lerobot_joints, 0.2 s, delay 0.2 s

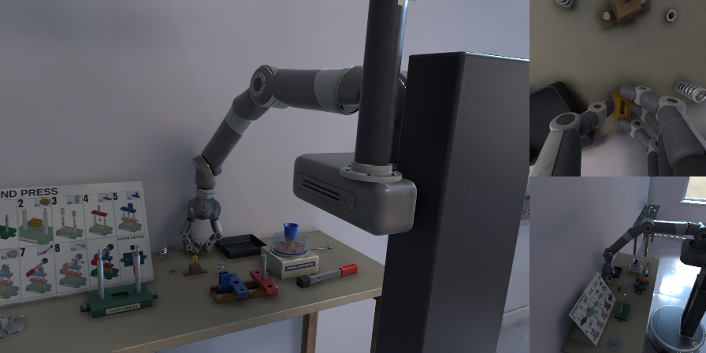R joints -10 81 5 56 -17 49 -66, 735 167 31, 2 5 -100, 39 92 5, 24, tips 0 -17 173, 30 12 174, 0 30 179, -30 12 174. Torso joints 979. Base. Camera -539 572 558, 88 -44 -20, -43 -90 5
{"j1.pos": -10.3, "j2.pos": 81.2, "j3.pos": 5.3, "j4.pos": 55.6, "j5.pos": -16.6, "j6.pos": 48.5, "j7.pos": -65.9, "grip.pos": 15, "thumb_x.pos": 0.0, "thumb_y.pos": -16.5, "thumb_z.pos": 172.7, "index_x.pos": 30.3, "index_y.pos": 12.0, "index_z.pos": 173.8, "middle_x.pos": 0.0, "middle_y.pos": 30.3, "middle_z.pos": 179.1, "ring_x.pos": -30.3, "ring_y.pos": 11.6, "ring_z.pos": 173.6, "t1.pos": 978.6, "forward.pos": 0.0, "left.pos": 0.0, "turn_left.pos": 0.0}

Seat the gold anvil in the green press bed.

{"j1.pos": -10.3, "j2.pos": 81.2, "j3.pos": 5.3, "j4.pos": 55.5, "j5.pos": -16.6, "j6.pos": 48.6, "j7.pos": -65.9, "grip.pos": 5, "thumb_x.pos": 0.0, "thumb_y.pos": 3.4, "thumb_z.pos": 163.7, "index_x.pos": 30.3, "index_y.pos": 10.0, "index_z.pos": 173.8, "middle_x.pos": 0.0, "middle_y.pos": -2.9, "middle_z.pos": 167.2, "ring_x.pos": -30.3, "ring_y.pos": 6.5, "ring_z.pos": 172.3, "t1.pos": 978.6, "forward.pos": 0.0, "left.pos": 0.0, "turn_left.pos": 0.0}
